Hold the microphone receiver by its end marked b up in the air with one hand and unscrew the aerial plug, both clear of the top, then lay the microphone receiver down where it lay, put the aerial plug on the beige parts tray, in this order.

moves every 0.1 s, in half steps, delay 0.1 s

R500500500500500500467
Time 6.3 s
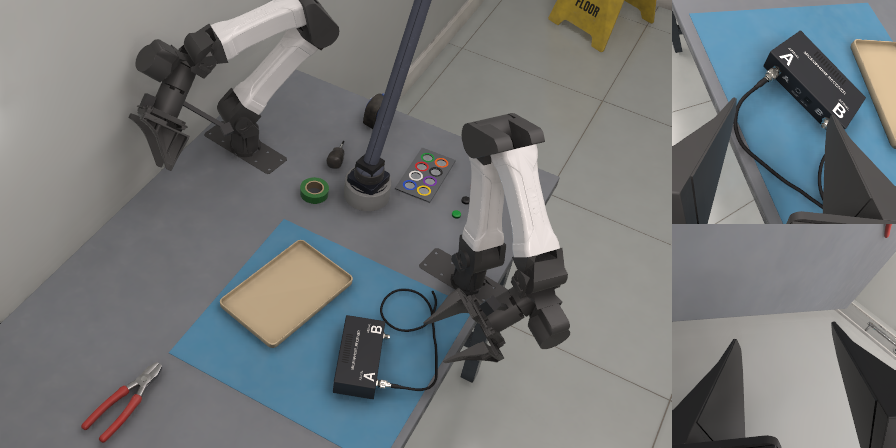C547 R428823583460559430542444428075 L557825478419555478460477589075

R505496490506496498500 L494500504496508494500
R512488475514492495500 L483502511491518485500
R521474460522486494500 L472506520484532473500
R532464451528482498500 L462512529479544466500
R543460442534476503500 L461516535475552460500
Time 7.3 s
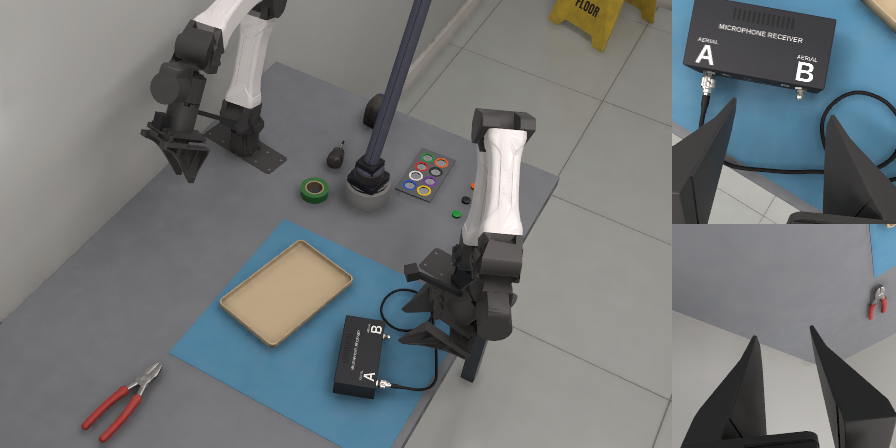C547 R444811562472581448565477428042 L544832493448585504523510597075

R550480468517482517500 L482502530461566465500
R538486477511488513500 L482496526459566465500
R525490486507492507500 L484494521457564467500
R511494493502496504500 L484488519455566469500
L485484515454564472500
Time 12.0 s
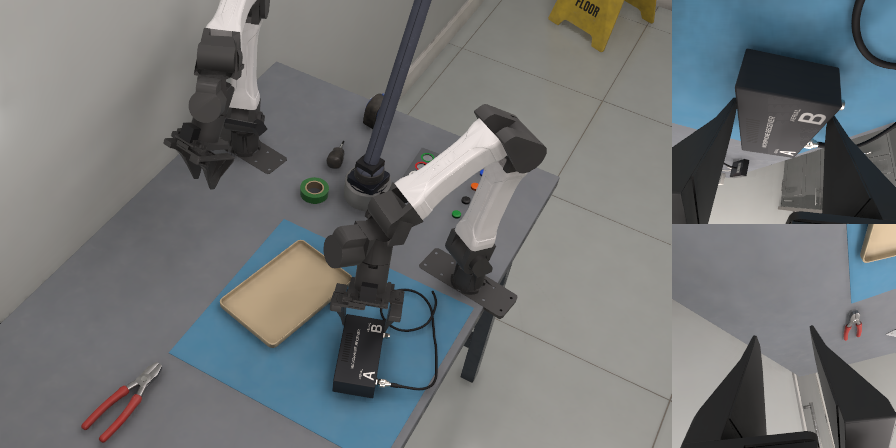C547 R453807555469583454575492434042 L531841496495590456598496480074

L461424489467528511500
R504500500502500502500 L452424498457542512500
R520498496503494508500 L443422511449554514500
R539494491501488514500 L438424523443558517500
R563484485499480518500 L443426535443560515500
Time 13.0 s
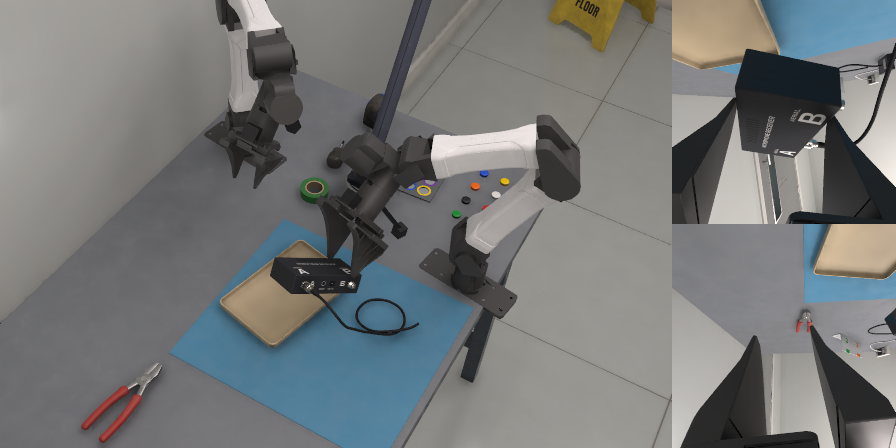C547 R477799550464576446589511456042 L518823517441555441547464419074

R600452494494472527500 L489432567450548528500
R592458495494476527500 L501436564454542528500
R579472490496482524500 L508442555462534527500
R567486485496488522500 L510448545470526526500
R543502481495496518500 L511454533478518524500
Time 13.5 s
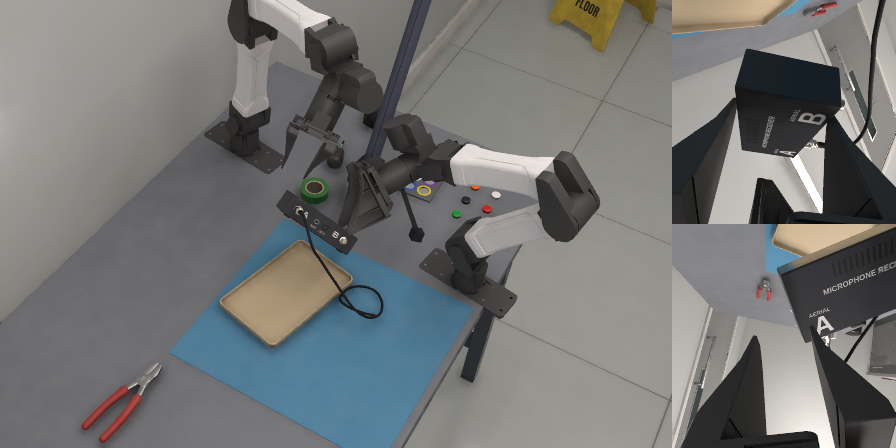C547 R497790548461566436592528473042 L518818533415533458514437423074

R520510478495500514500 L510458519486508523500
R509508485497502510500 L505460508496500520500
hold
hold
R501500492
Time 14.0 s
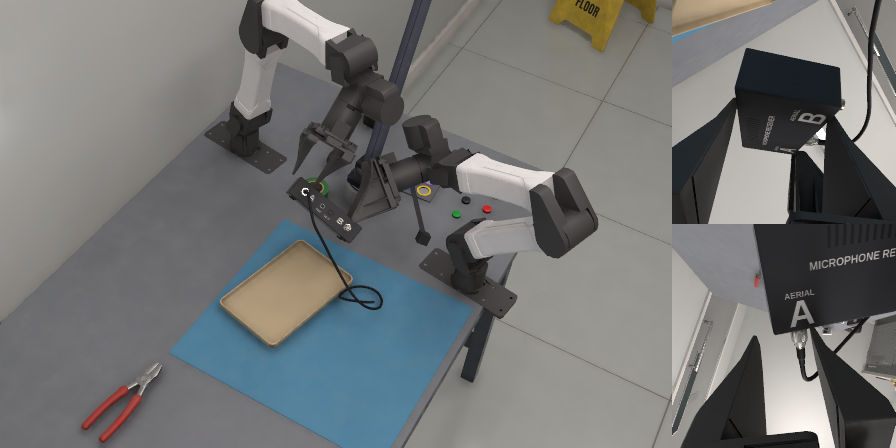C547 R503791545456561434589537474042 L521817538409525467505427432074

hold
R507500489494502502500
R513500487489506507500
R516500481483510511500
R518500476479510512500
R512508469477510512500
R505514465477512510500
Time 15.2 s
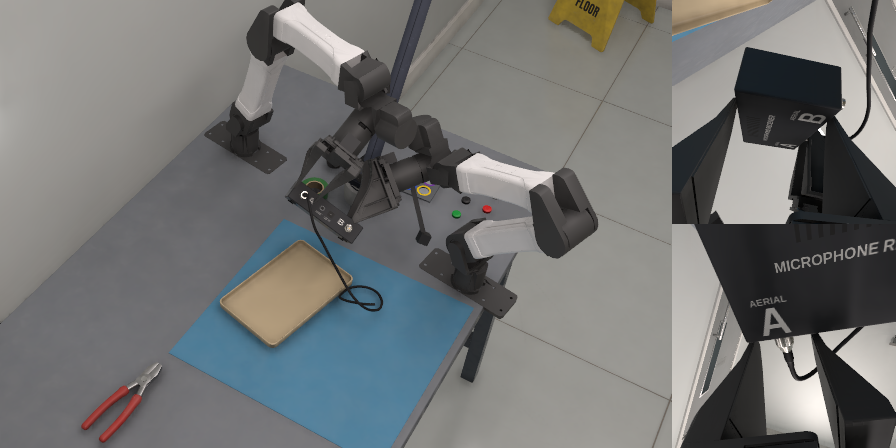C547 R503794538443543430582540459042 L521816538409524466506426433074

hold
hold
hold
R498496502500500500467
R502496504500498496500
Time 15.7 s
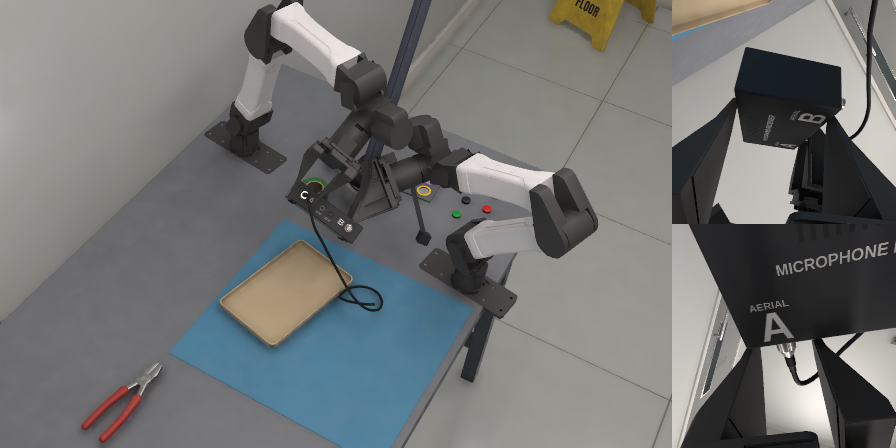C547 R502794538443543430582540458042 L521816538409524466506426433074

R498490504501484482500
R495480506499466466500
R497474508500442446500
R498470504499426438500
R496472500495418436500
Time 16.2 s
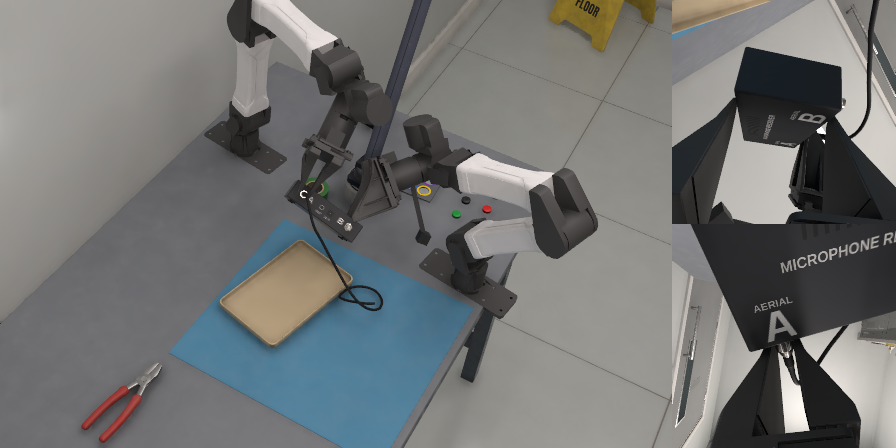C547 R502793538469553421595523478014 L521816538409524466506426433074

R498478498495418436500
R500494494497418436500
R501508492501418438490
R501508492499418440500
R499506490499420442500
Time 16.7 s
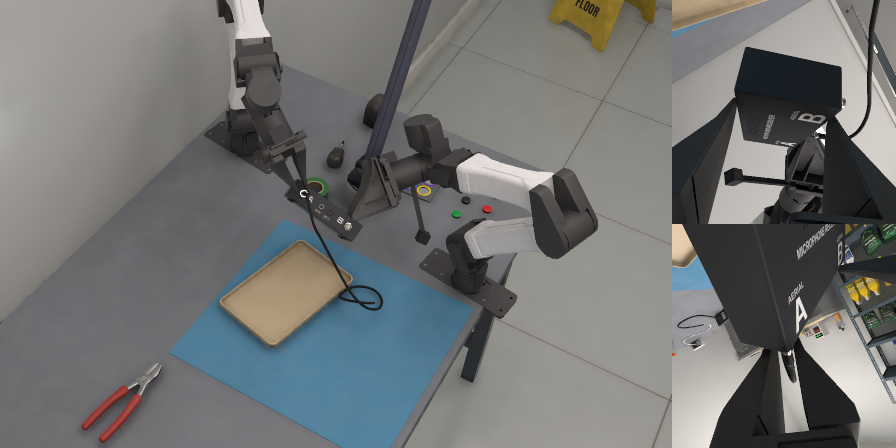C547 R502793538547551428588475540014 L521816539409523467506426433074

R497506490498434450500
R493506489497452462500
R493500487492474481500
hold
R493494485
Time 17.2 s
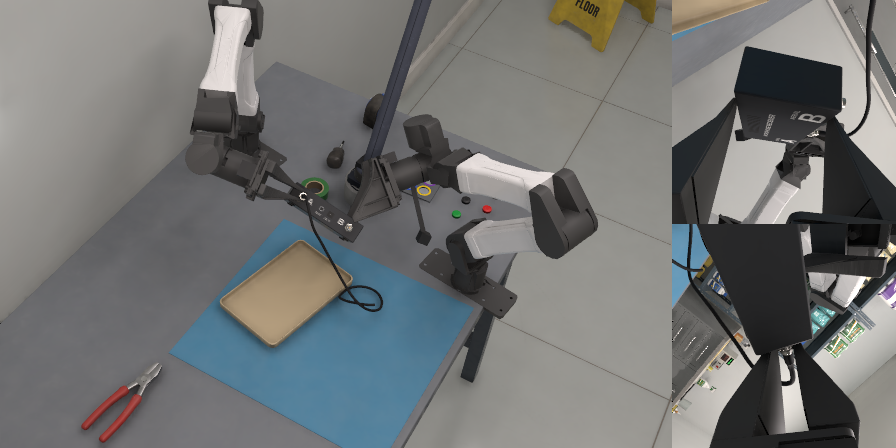C547 R503796539594520472535441573013 L521816538409523466506425434074

hold
hold
R496496494497516516528
R496494498503536532500
R494482496504558546500
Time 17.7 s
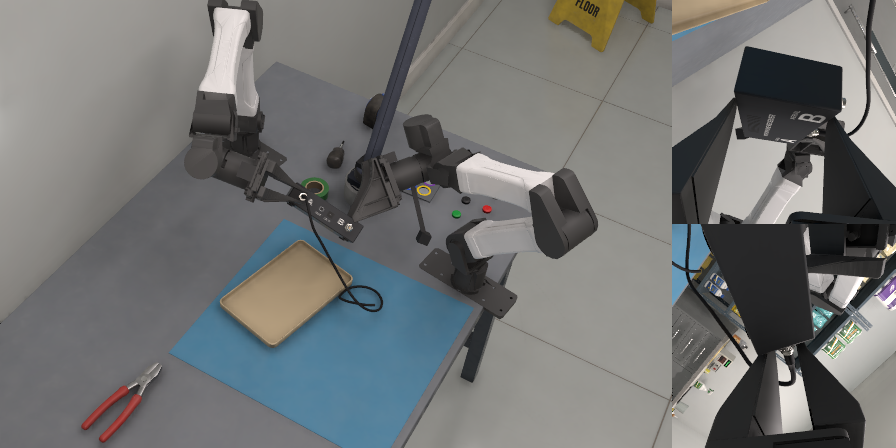C547 R503796537593522469538444574029 L521816538409523466506425434074

R494474495498568554500
R491480493499574558500
R487490493503576558500
R489498491503578558500
R495500490501576560500
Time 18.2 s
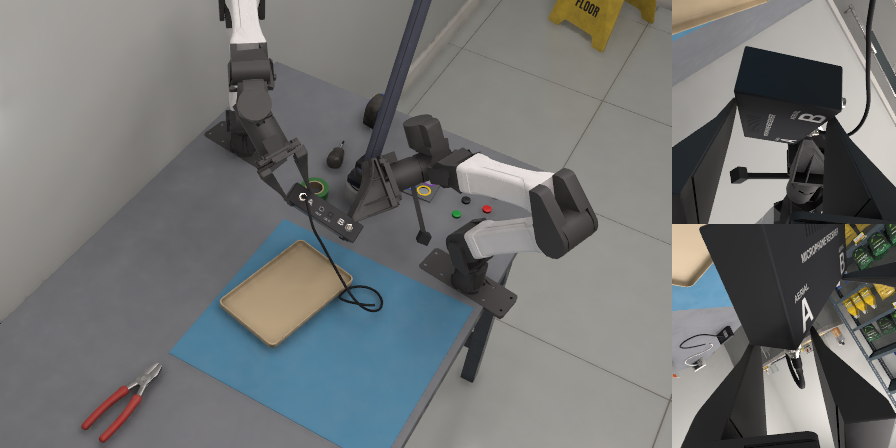C547 R502794535552553433585470543041 L521816538409523466506425434074

R499504492499574562500
R502506494495570561500
R504504498494556553500
R504502498493540541500
R506498498494522523500
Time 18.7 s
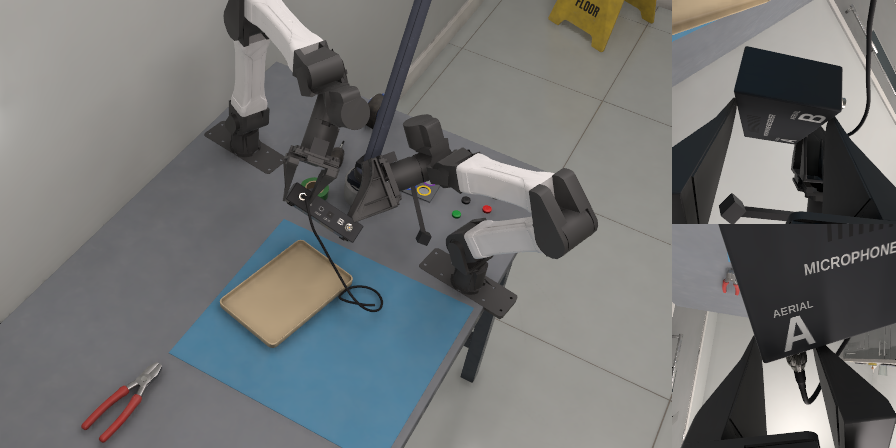C547 R500796534473561426596520482041 L521816538409524466505426434074

hold
hold
hold
R509496493496504500500
R514496497496506502500
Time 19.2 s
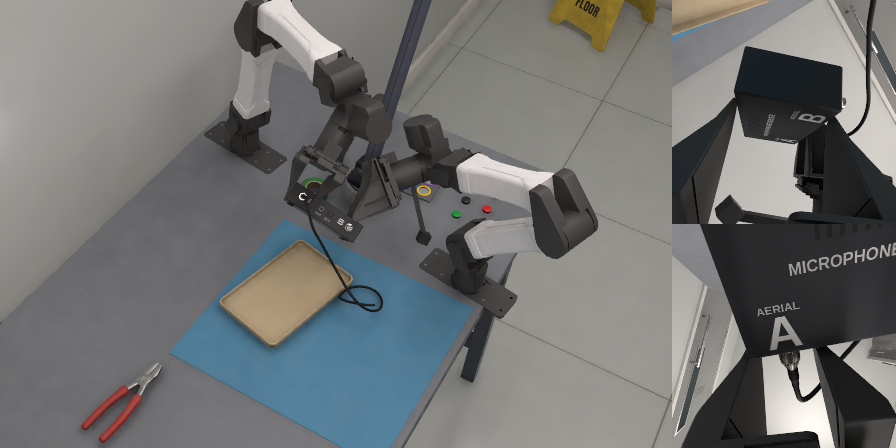C547 R500796535455555430589534470041 L521816538409524466505426434074

R514494499496508502500
R510494501496506502500
hold
hold
hold
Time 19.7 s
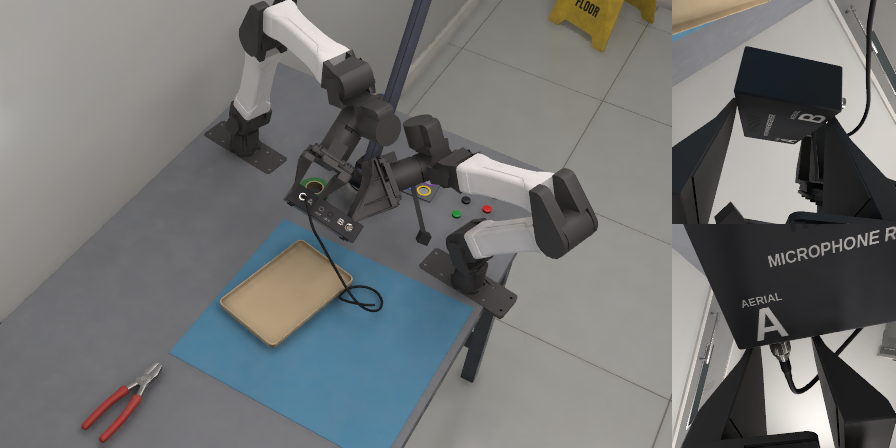C547 R502795535452554431588533465041 L521816538409524466505426434074

R498486502498500500467
R496476506496498496500
R499478510499482482500
R503480510501464466500
R511476513502442450500
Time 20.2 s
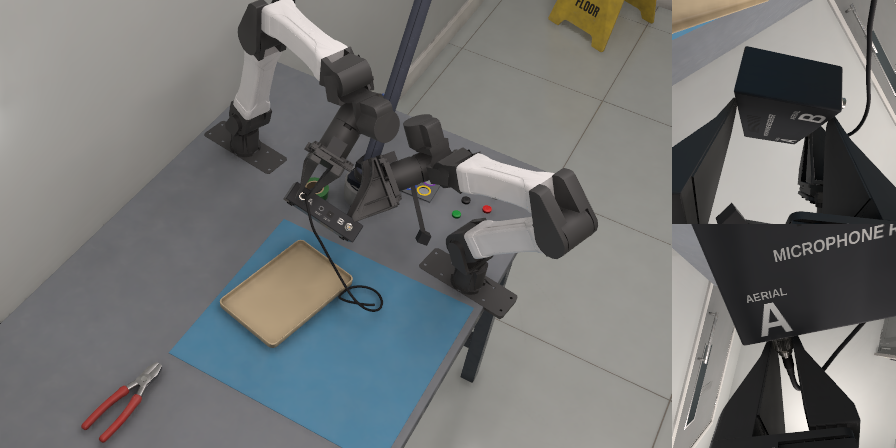C547 R501794536453554430588533466014 L521816538409523466506426433074

R515470515499428440500
R517472515499418434500
R519476513497416434500
R519490511501416436500
R517502511505418435500
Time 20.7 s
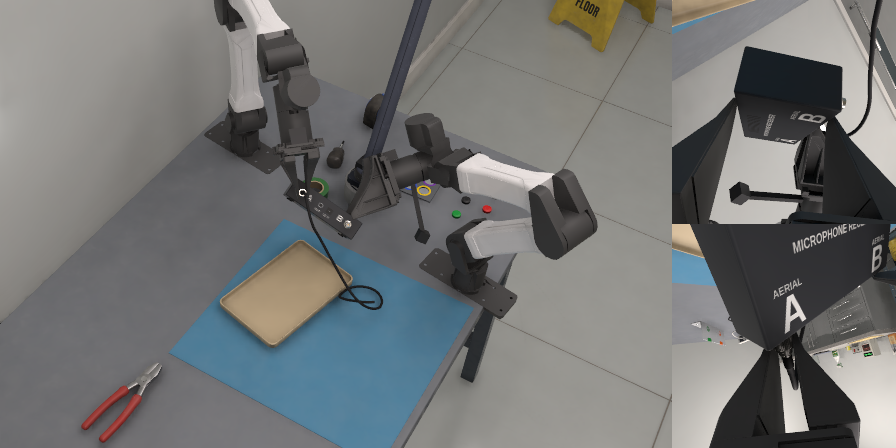C547 R503793536527562427596487524014 L521815539408523468506427432074

R519504514507416435500
R522502518507418433500
R520504518505428443500
R515506517504444455528
R509510507502464474500
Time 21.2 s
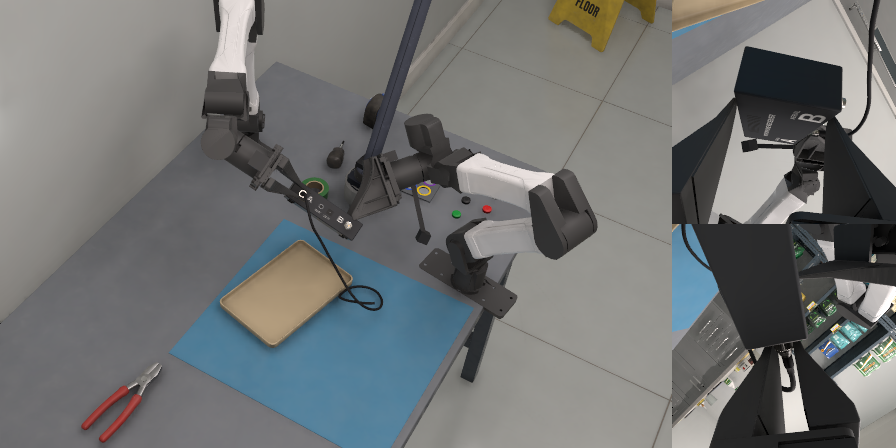C547 R505795538588534467547447570014 L521816539409524467505426433074

R502512498501486490500
R495500492497514512500
R496486496492536529500
R492476501494560545500
R492470499492574555500
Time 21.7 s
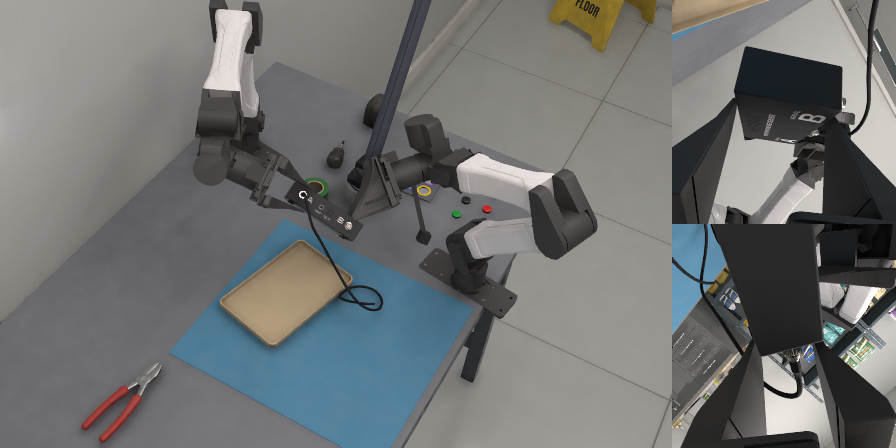C547 R505797537590532470544447573042 L521816539409524467505426433074

R493470493491582557500
R491476493493584557500
R492496495497584556500
R496506494499584558500
R500506494497582560500
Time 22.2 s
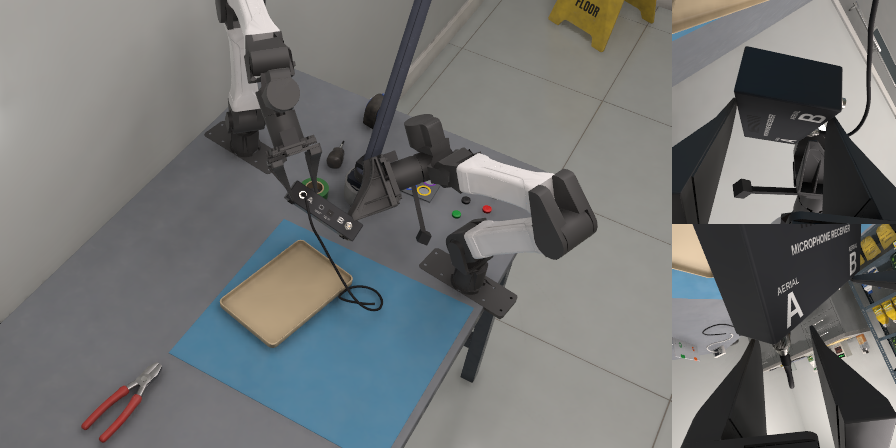C547 R503793536528562427596487525042 L521816539409524467505426433074

R502502496495576561500
R504500498492560553500
R504502500493544541500
R504500500494524523500
hold
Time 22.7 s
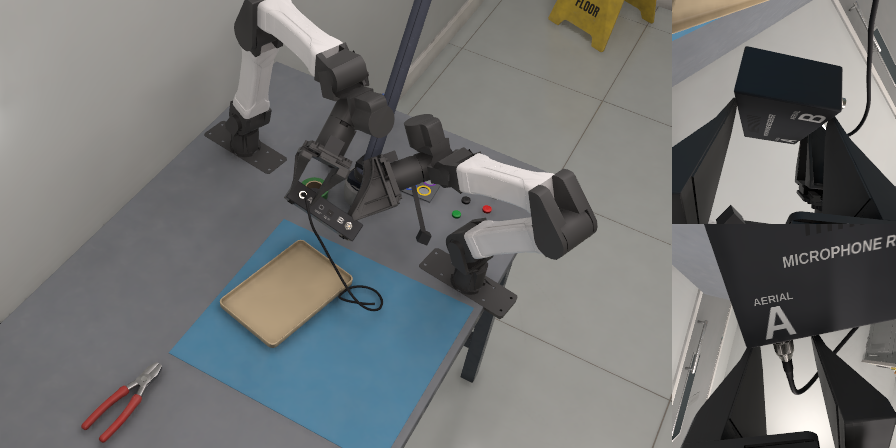C547 R502795536456557430590532469042 L521816539409524467505426433074

hold
R505498492
R507496489496500498467
R504492500
R499488508498498498500
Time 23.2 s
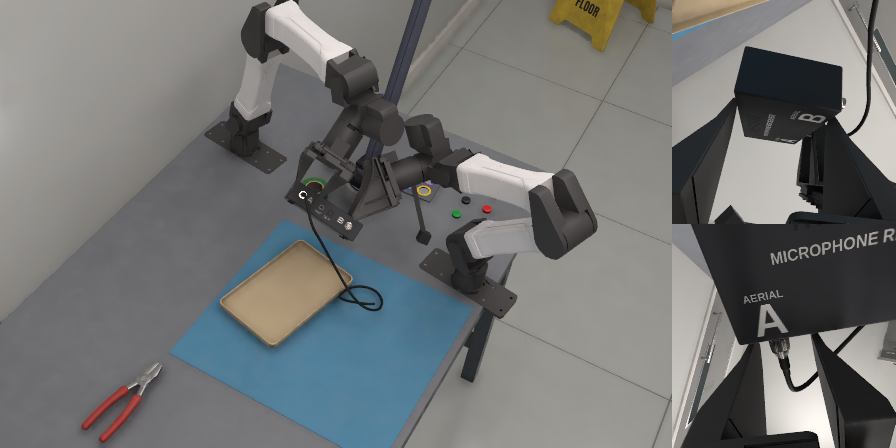C547 R502795537451554432587535465033 L521816539409524467505426433074

R503486510501482482500
R505482514501462466500
R510474519502440448500
R512468519501426438500
R516470519499416434500
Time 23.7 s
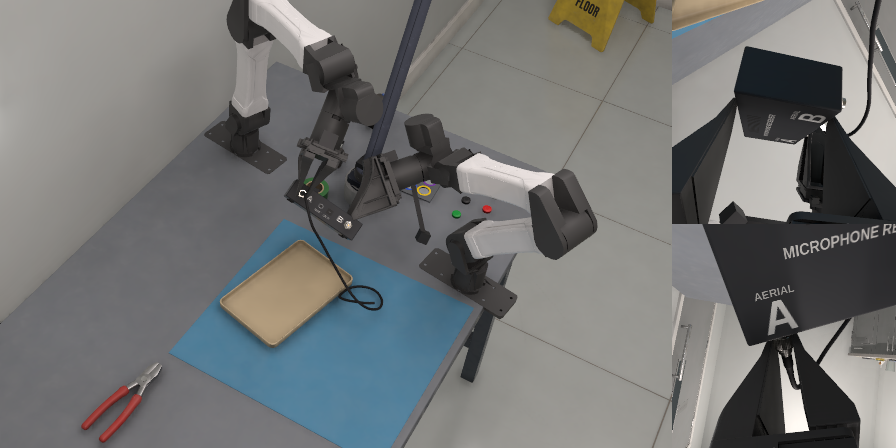C547 R502794537475561425597520484014 L521816539408523468505426433074

R513478515497414436500
R513492513499414436500
R511504515503416438500
R514506519503414438500
R514506521503414438500
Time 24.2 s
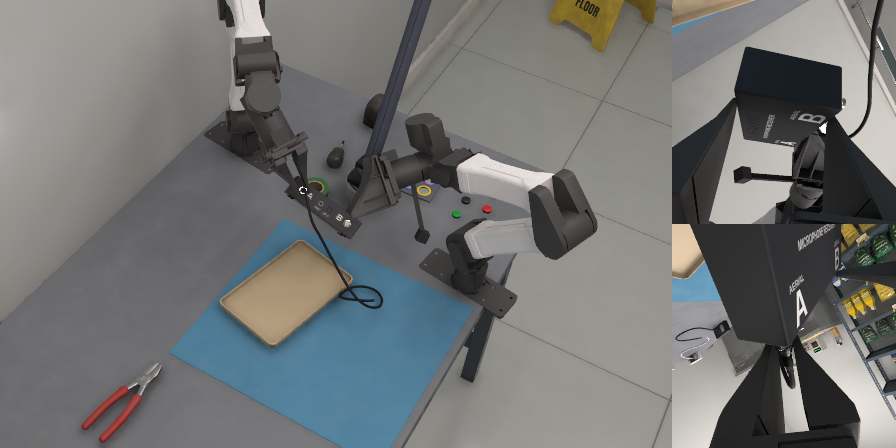C547 R503793538557553437582469549014 L521815540408523469505427432074

R512508521504426446500
R509510517505442459528
R504512506502466476500
R498514496499486492500
R493502493497514512500
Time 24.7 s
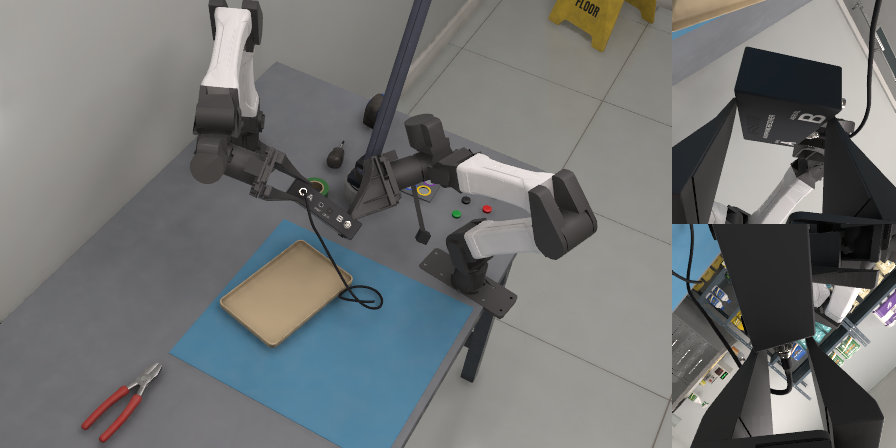C547 R505796541595524479531445577041 L521816539408524468504426433074

R494486495494540529500
R490476499493564543500
R492468497490576551500
R491468489492584555500
R489474489494588553500
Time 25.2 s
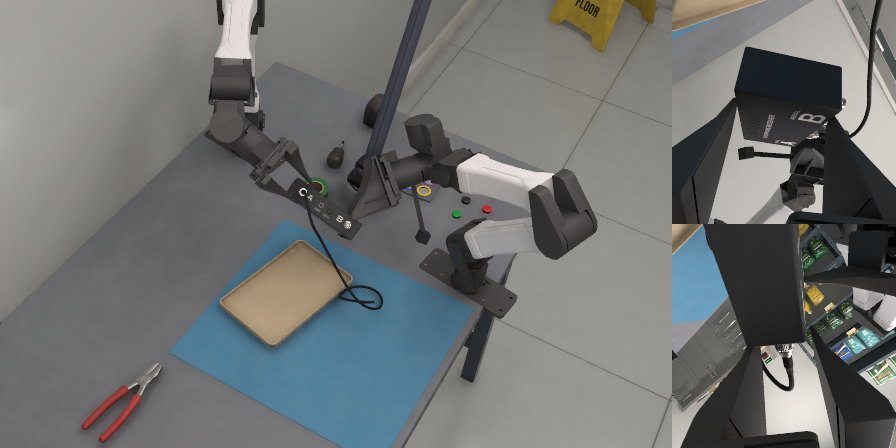C547 R504793538572546447569462561042 L521816539408524468504426433074

R491492491498588554500
R497502490501586556500
R503504492499584560500
R505504494497578560500
R506504498494560551500
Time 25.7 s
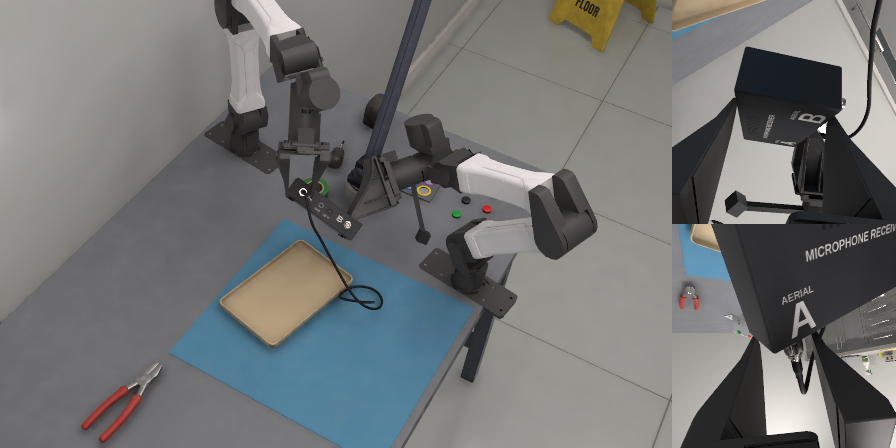C547 R502794536491564423600508495042 L521816539408524468504426433074

R508504497495542539500
R506502498496524522500
hold
hold
hold
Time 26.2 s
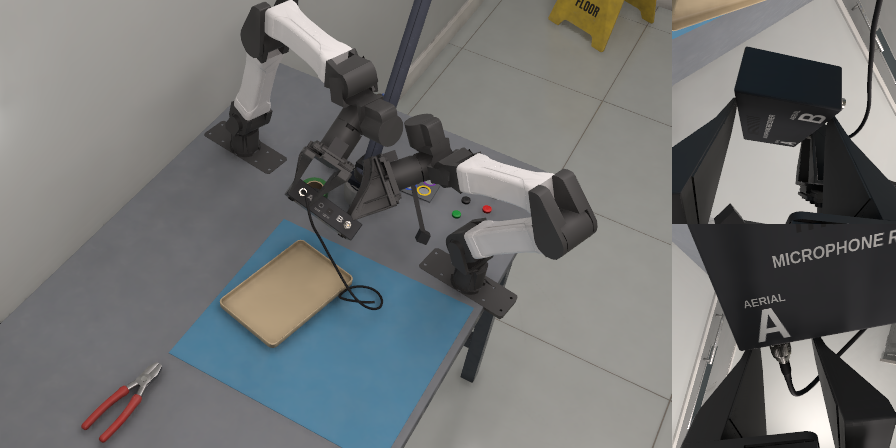C547 R502795537450554432587534464042 L521816539408524468504426433074

R502488498496500498467
R498482504496498494500
R499480508499482482500
R505482510499462466500
R513476513500440448500
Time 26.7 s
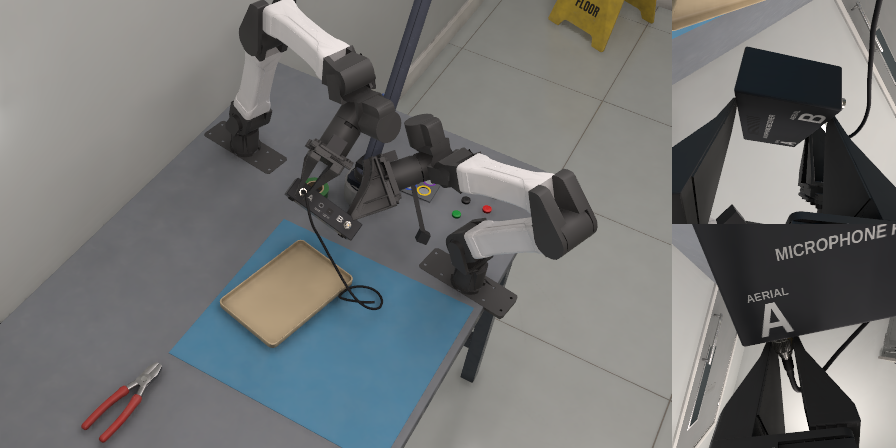C547 R501794537454556431589532467014 L521816539408524468504426433074

R517468517499426438500
R520468518499418434500
R519474516497416434500
R519488514501414432500
R519498514503414434500
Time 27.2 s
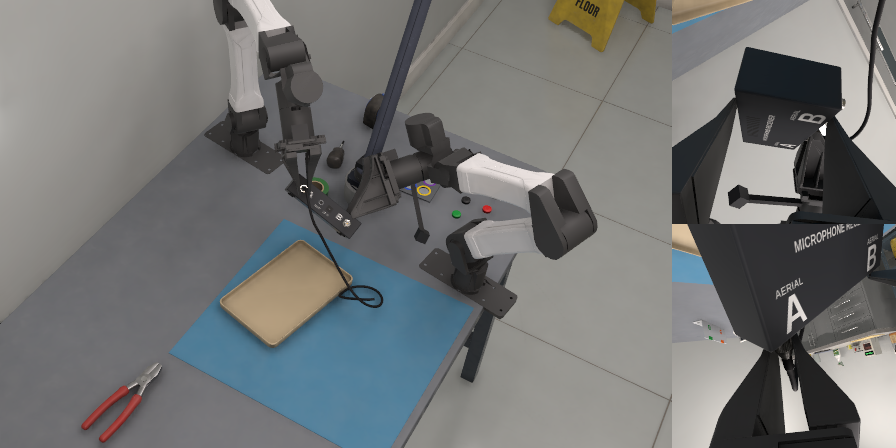C547 R503792538527562426596487524014 L521815540408523469505427432074

R520504520505414433500
R520508522505414433500
R518506523503426442500 L499470488
R513502517502442456528
R507504507502464474500
